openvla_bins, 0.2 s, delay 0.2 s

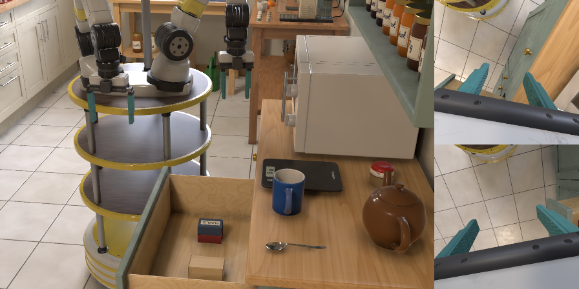R -329 -82 1656, -1 90 43, 99 6 -10, 110. L 61 -167 1762, 0 90 43, 100 -3 8, 66. Camera 916, 1 -90 -43

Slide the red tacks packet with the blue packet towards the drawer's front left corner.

128 128 128 128 128 128 255 97 115 115 129 108 119 154
